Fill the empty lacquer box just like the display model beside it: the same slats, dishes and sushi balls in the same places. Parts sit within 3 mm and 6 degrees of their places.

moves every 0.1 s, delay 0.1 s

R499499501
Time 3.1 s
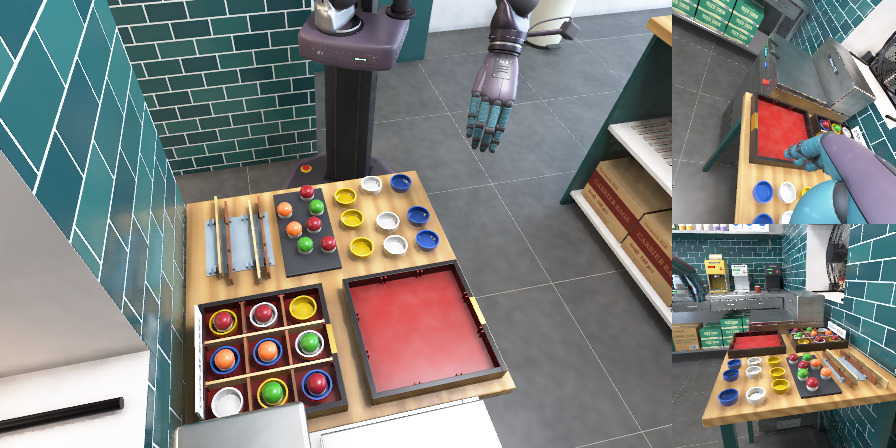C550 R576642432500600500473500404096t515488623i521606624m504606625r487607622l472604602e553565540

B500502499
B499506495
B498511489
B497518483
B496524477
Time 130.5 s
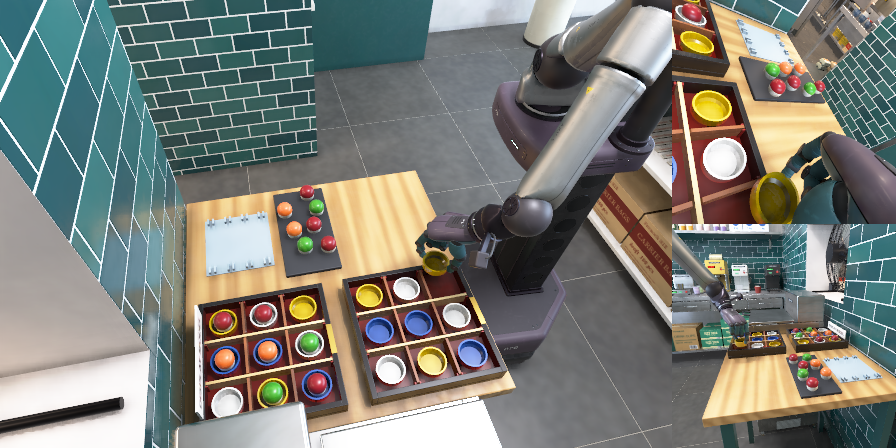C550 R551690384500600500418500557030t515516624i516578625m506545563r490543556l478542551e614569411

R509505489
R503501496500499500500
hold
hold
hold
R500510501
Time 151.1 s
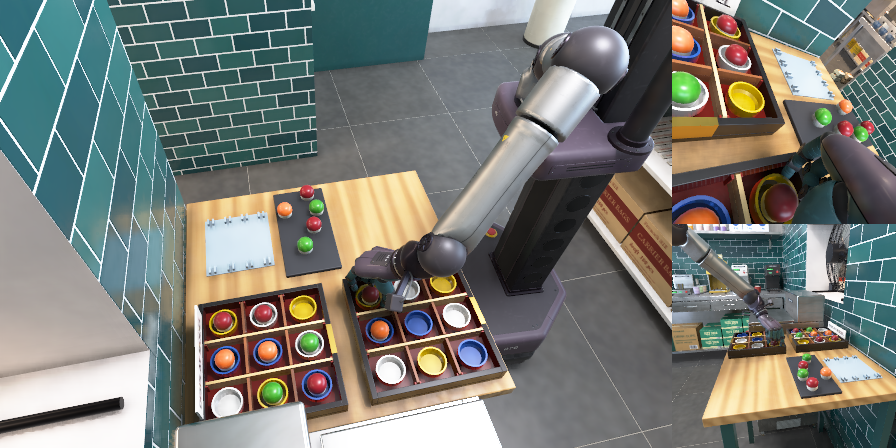C550 R515699371500600500416500554036t515511624i515582625m506544569r491540561l479540555e590589402

Rm500500504
Rm500500504r499500503
Rm500500503l500500502
Rr500500502
Rr500500502l500500502
hold
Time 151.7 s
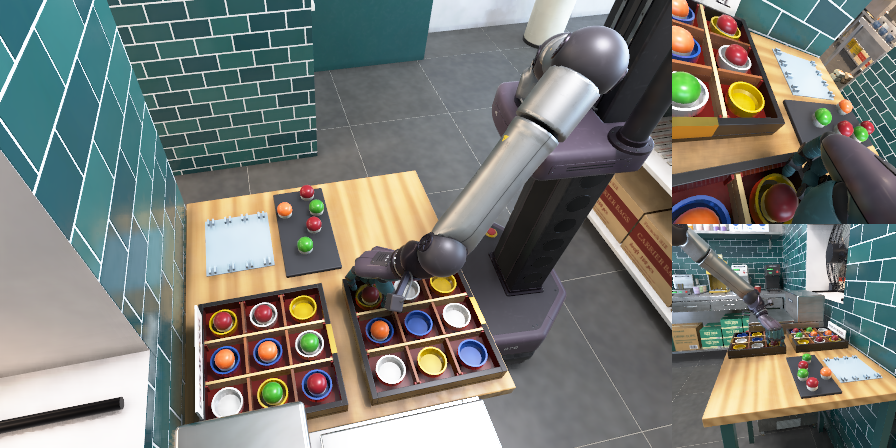C550 R515699371500600500416500554038t515510625i515583625m506544574r490540565l478540558e590589402

hold
hold
Rl501499501
R502499501m500500501
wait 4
R498484503500501500500
R494470507
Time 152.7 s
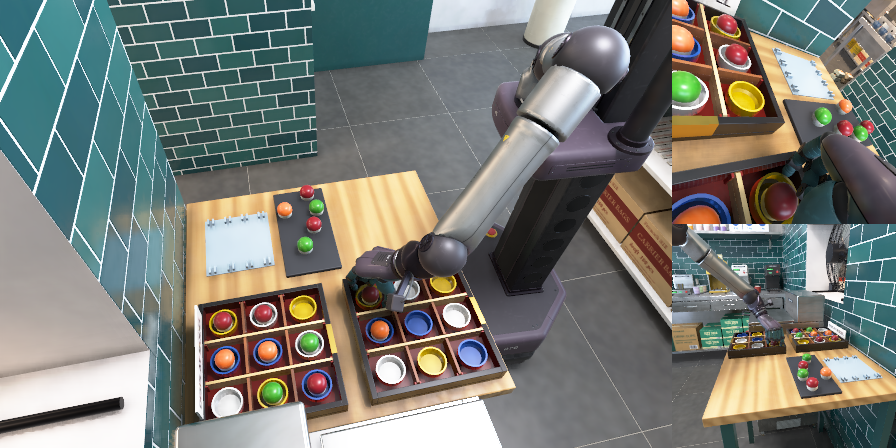C550 R515699371500600500416500554038t515510625i515583625m506544575r490540566l479539560e591589402

R482464519500503501500
R471471532500504501500
R461483541501505501500
R457491545501505501500t500505500i500495500
R455496546501505501500
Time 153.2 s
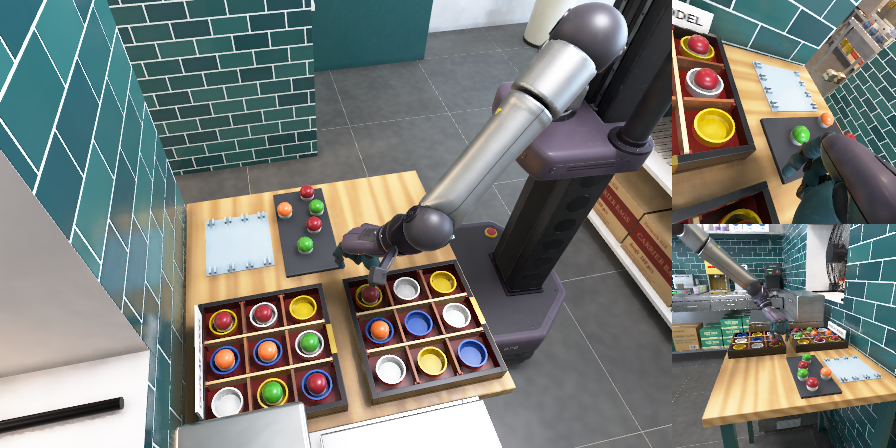C550 R507688379499600500418499558038t515510625i515583625m506544575r490540566l479539560e588582407

R455499546501505502500
R456501545501505502500t500503500i500497500m500500499
R460503542501504502500t500507499i500492499m500500497r500500498l500500498e472509513
R467507535501503501500t500501500i500498500m500500499r500501500l500501500
R477511526500502501500i500503500m500500501r500500501l500500501
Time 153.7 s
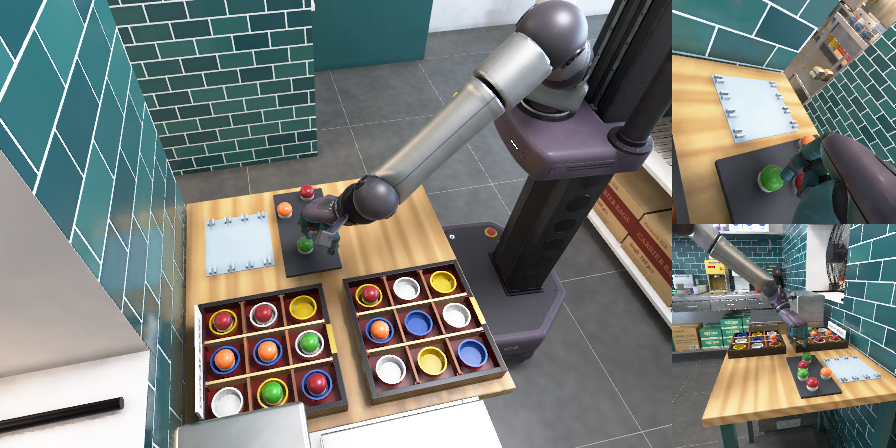C550 R488688398497600502423497563028t515517624i515576625m506544573r490540565l479539559e577584413

R487509515t500497500l500500501
R495505507t500498500
hold
hold
hold
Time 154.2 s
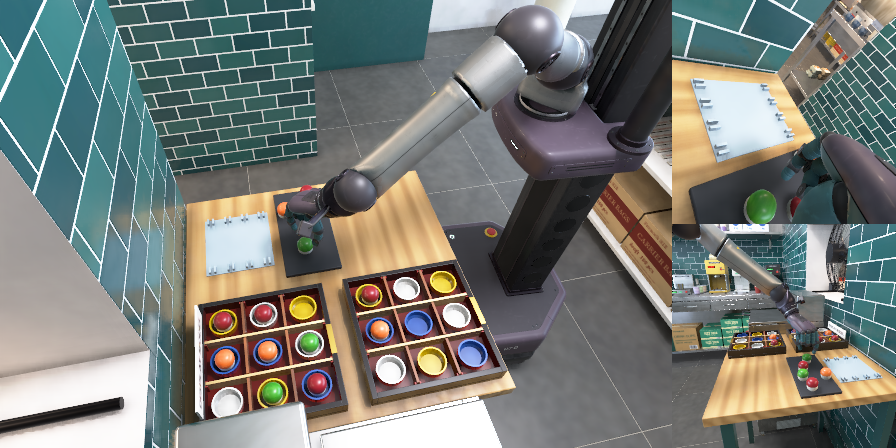C550 R481691404497600502424496565031t515515624i515578625m506544574r490540566l479539560e571587415

R501507500
R501515500
R501519500
R501517500t500506500i500494500
R501512501t500512500i500488500
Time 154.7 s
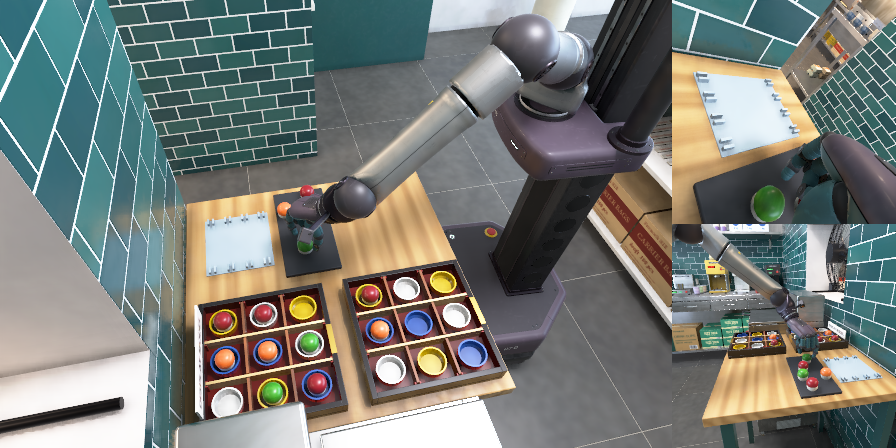C550 R481696404497600503424496565030t515515624i515578625m506544574r490540566l479539560e570590413

Ri500489500
R501503501t500503500i500498500m500500499r500500499l500500499
Rt500501499i500499499m500500498r500500498l500500498
Rm500500497r500500497
Rt500504500i500496500l501501498
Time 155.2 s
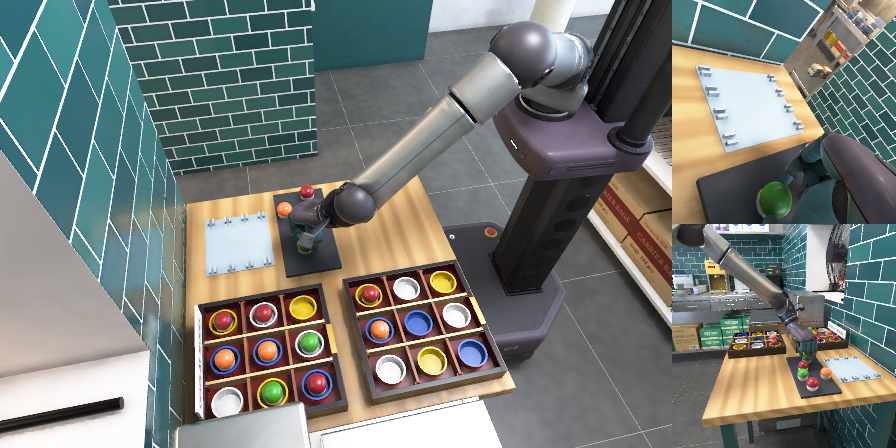C550 R481699404497600502424496565018t515524624i515570625m507544573r490540565l478539558e570592412

Rm500500498r500501498
hold
R502490500
R503475498500498500500
R511464490500496500500
R522462477500492500500
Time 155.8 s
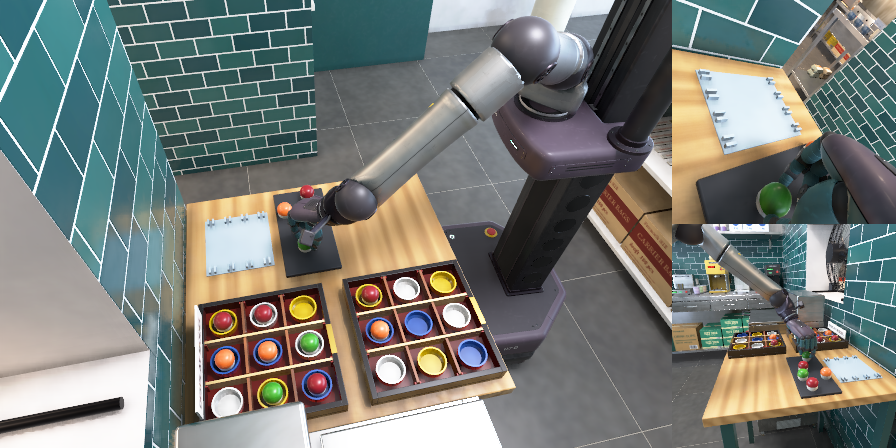C550 R482695403497600502423496564017t515525625i515570626m507544570r490541563l479540557e571590413

R534472465500489500500
R541483457500487500500
R544492454500487500500
R545497453500487500500
R545499452500487500500
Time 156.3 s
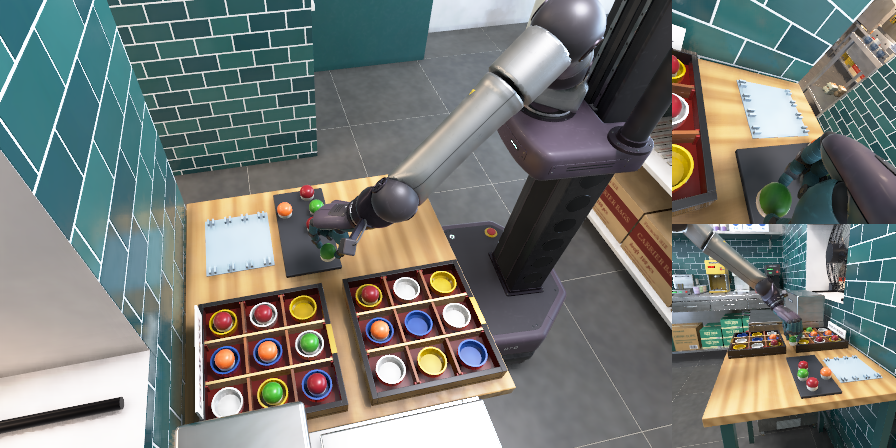C550 R496686388496600502414496551017t515525625i515569626m507544570r490541563l479540557e582581412

R545499452500486500500t501504499i501495499
R545499452500486500500
R546499453500487500500e523498491
R546499453500487500500
R545499453500487500500
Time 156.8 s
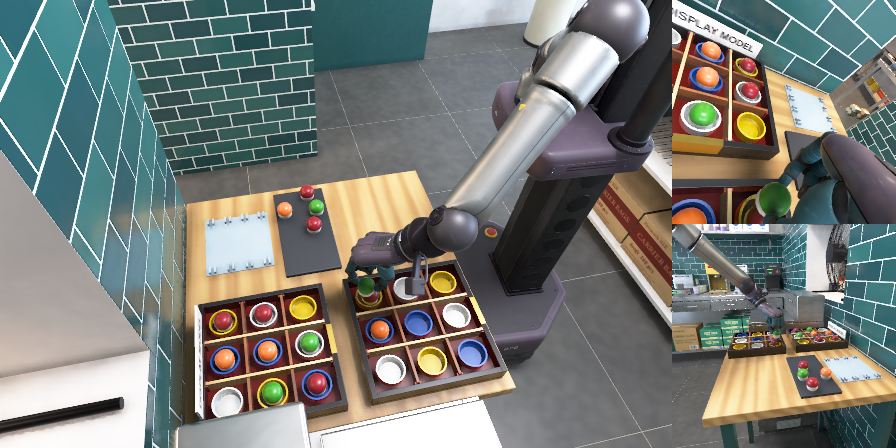C550 R515686367496600502406496533016t515525624i515569626m507544570r490541563l479540557e594579407

R545499452499486500500
R545499452500487500500
R545500453500487500500
R543503455500487500500
R537507462499489500500
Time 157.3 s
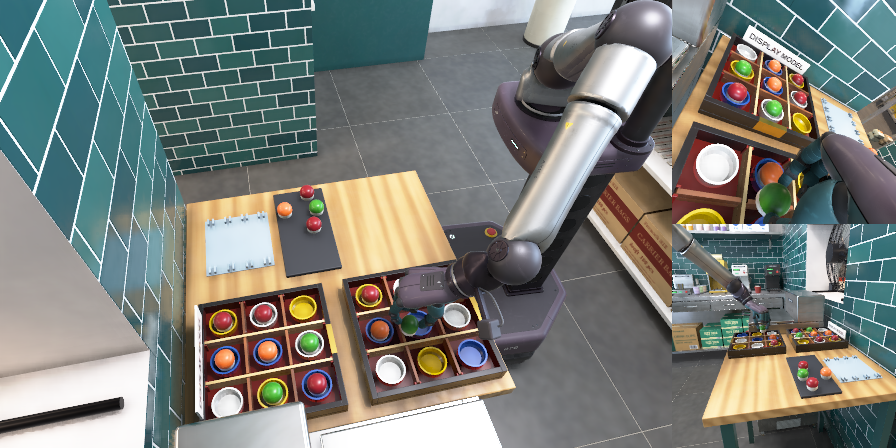C550 R534686347496600501401495514016t515525624i515568625m507544570r490541563l479540557e603580403

R528513471499492500500
R518515483
hold
R503504498
hold
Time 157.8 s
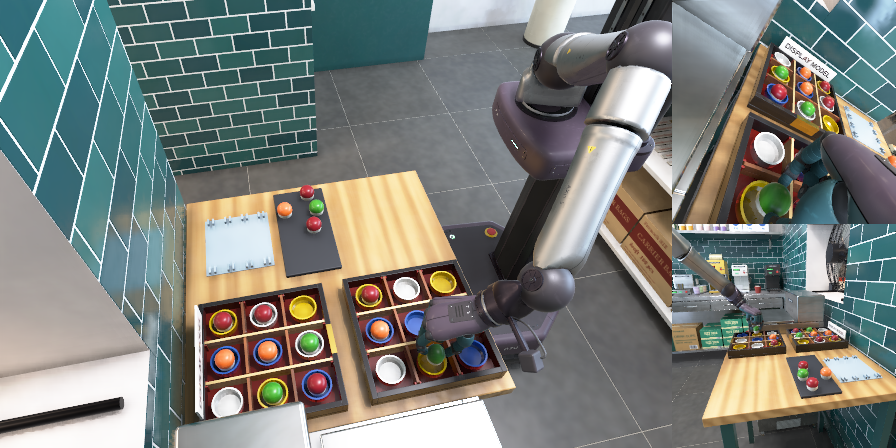C550 R543691337496600500400496505015t515526624i515568625m507544570r490541563l479540557e608585399

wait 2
R500507500
R499515499
R499518499
R500513500t500503500i500497500
Rt500501500i500499500
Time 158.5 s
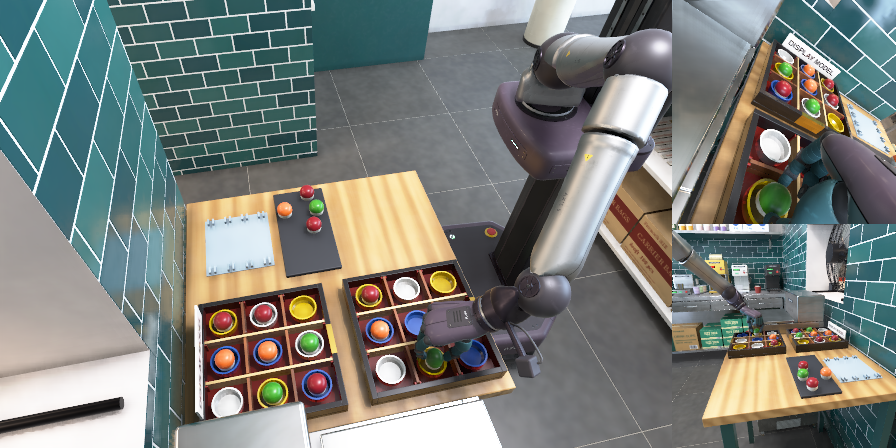C550 R543695336496600500400496505015t515526624i515568625m507544570r490541563l479540557e608588397

Rt500499500i500501500
R501499501t500497500i500503500
Rt500495500i500504500
hold
Rm500500502r500500502l500499501
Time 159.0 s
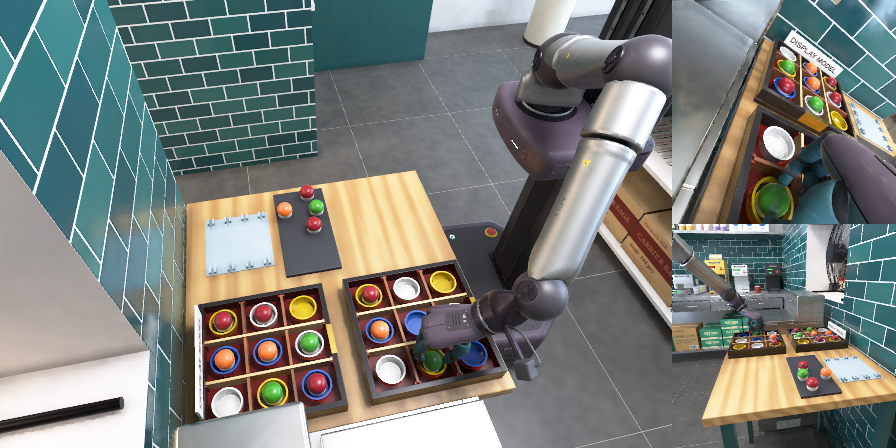C550 R543696336496600500400496505020t515523625i515571626m507544570r490541563l479540557e608589397

Rm500500503l500500502
Rr500500502l500500502
R499490503m500500502r500500502l500500502
R496474506500502500500
R488465517500505500500t500495500i500505500
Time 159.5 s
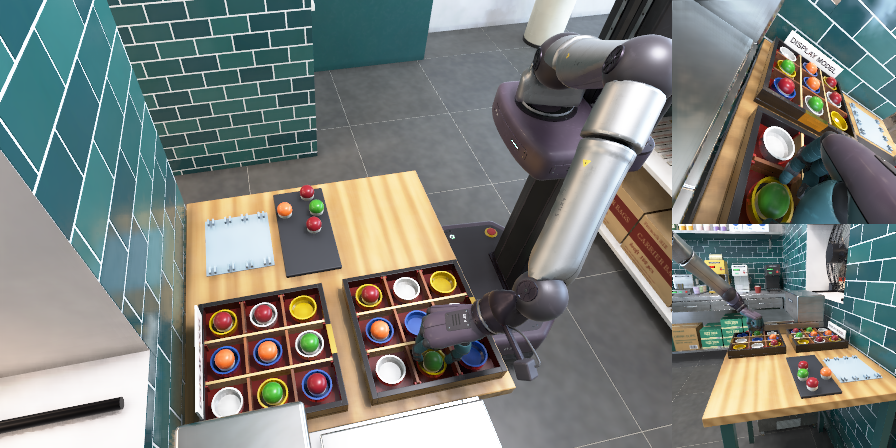C550 R543696336496600500400496505023t515520625i515573626m507544573r490541565l479540559e608589397

R477466532500508500500
R466478545500511500500
R460488552500512500500
R458496555500513500500e479490513
R458498556500513500500
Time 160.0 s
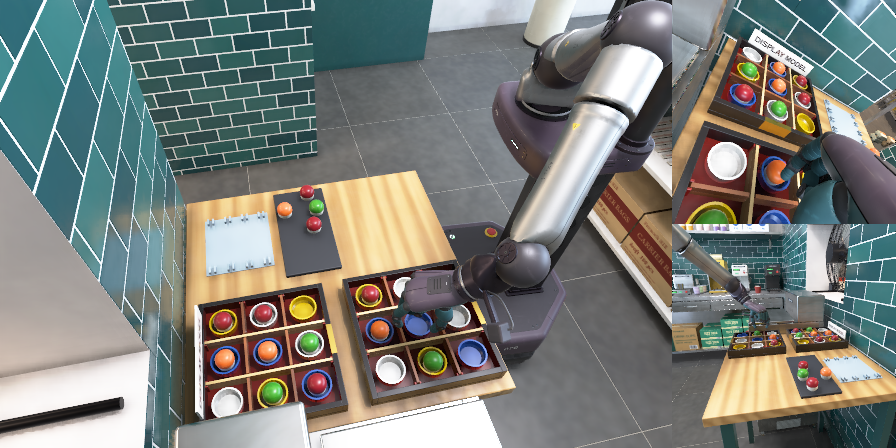C550 R533685349496600500401496517030t515516625i515578626m507544574r490541566l479540560e605580403

R458499556500513500500
R458499555500513500500
R458499556501513500500
R458500556501513500500
R458499556500513500500
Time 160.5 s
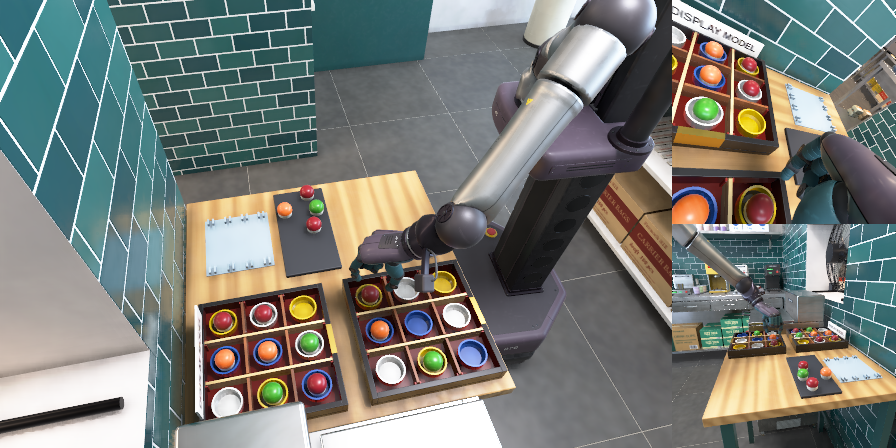C550 R515685372496600501406496535030t515515625i515578626m507544574r490541566l479540560e595577408

R458499556500513500500
R458499556500513500500
R458499555500513500500
R458499555500513500500
R458499556500513501500
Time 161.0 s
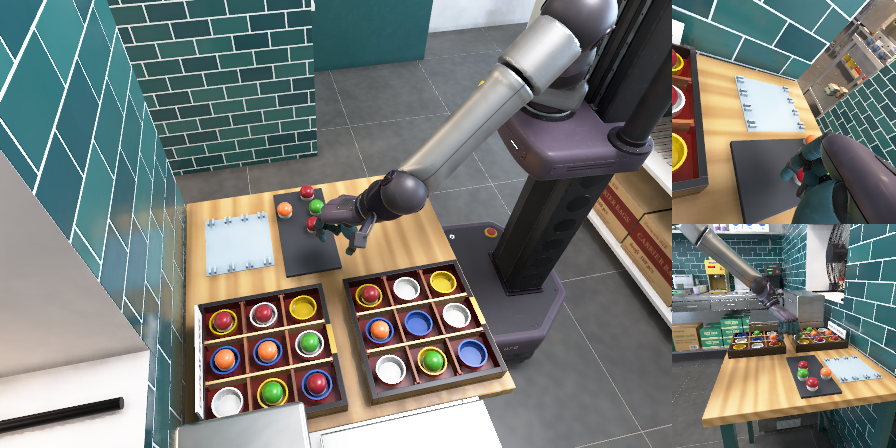C550 R496685395497600502415496552030t515515625i515578626m507544574r490541566l479540560e584578413

R458499556500512501500
R458499556500512500500e466510519
R459501554500512500500e464512520
R460505553500513500500e464516520
R467511545500511501500
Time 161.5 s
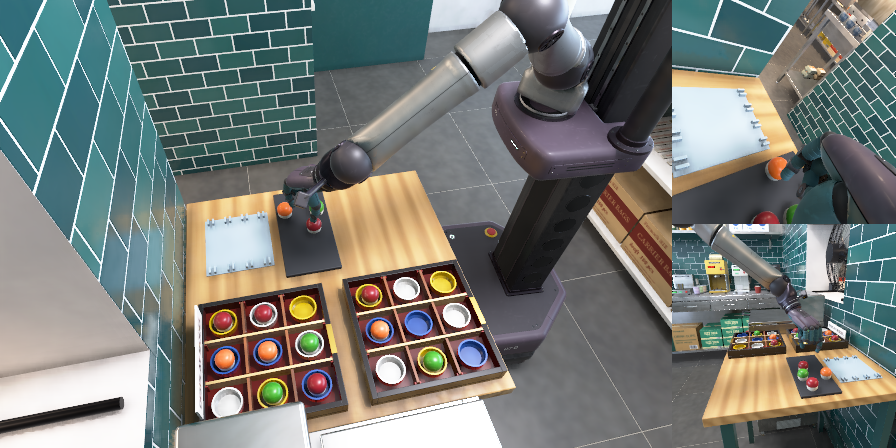C550 R478685418497600503426496567030t515515625i515578626m507544574r490541566l479540560e570581420

R476519533500508501500
R487519519
R495513509
hold
hold
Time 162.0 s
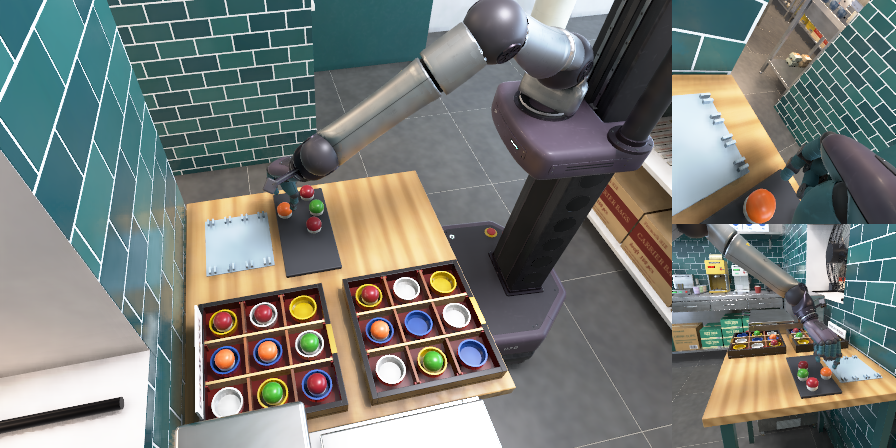C550 R468691430497600503433496574030t515515625i515578626m507544574r490541566l479540560e561588424

hold
hold
R500507500
R500514500
R500519500
R500517500t500508500i500493500
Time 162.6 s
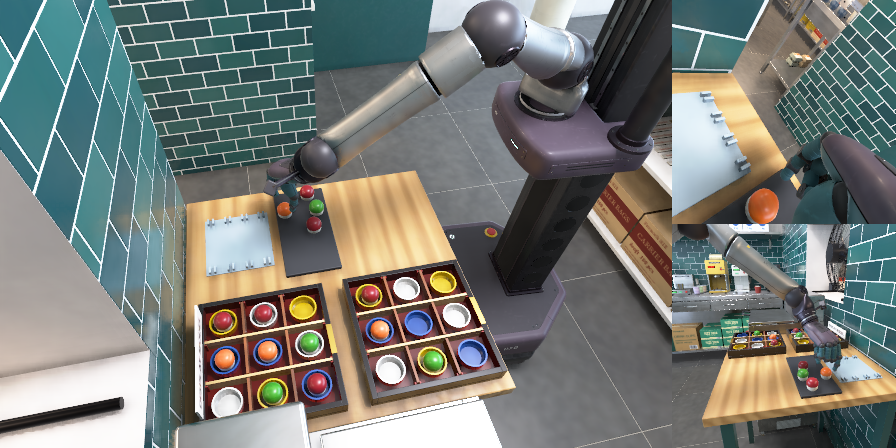C550 R468694430497600503433496574030t515515625i515578626m507544574r490541566l479540560e560590423

R501512500t500504500i500497500
R501507501t500505499i500496499m500500499r500500498l500500499
Rt500505500i500493500m499500500r500499500l500499500
Rt500504500i500494500
Rt500503500i500495500m500500501r500500501
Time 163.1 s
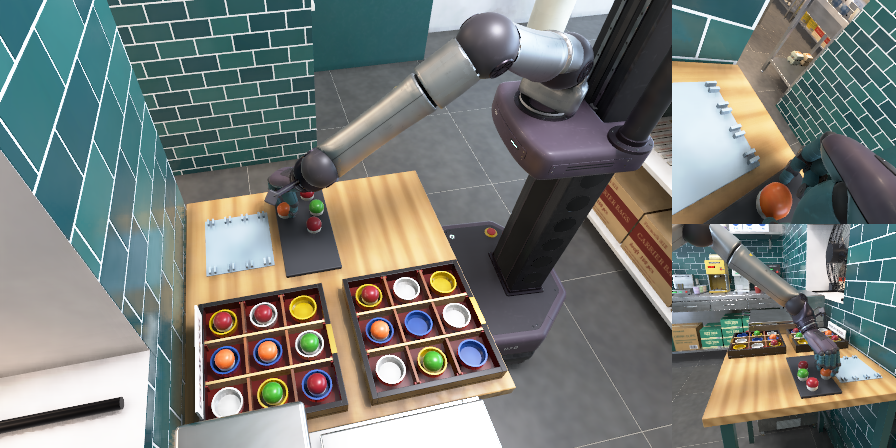C550 R468699430497600503433496574021t515522624i515572625m506544573r490540565l478539559e559593422

hold
Rt500502499i500496499m500500499r500501498l501501499
Rt500503499i500496499m500500497l501501498
R502491499r500500497
R504475497500499500500t500504500m500500498l500500498
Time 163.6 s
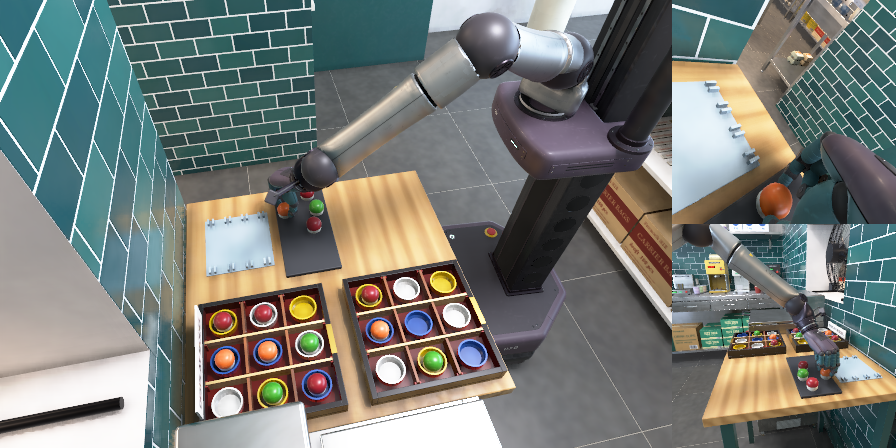C550 R468699430497600503433496574018t515523624i515569625m506543573r490541565l479539559e559593422

R511464489500496500500
R523462478500492500500
R535472466500490499500
R542483458500488500500
R544492454500488500500
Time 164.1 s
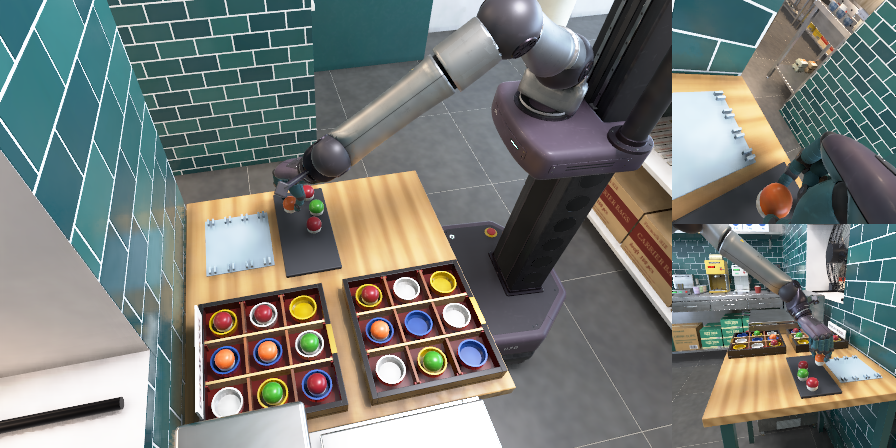C550 R474688424497600503428496569017t515524625i515569625m506543571r490540563l479539557e567583422

R546497454500488500500
R546498453500488500500
R547499454500488500500e531490488
R546499453500488500500
R546500453500489499500
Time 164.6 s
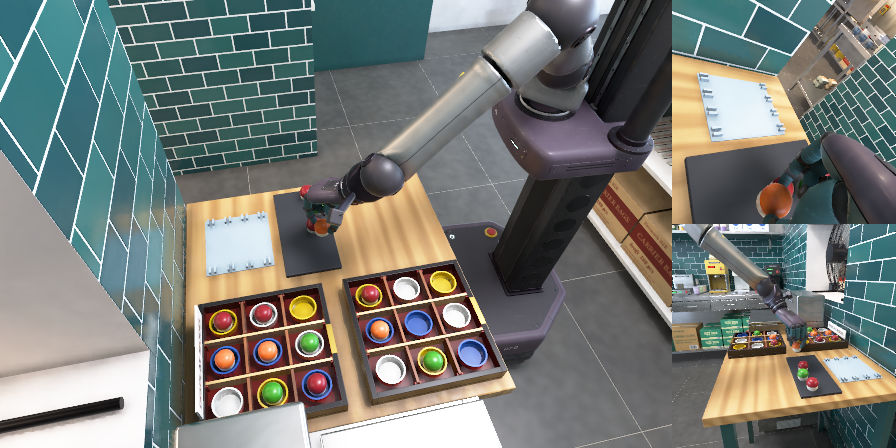C550 R493686404496600503417495556016t515524625i515568625m506543571r490540563l479539557e582577415

R546499453500489499500
R547499453500488499500
R547499453499488500500
R546499453499488500500
R546499453500488500500
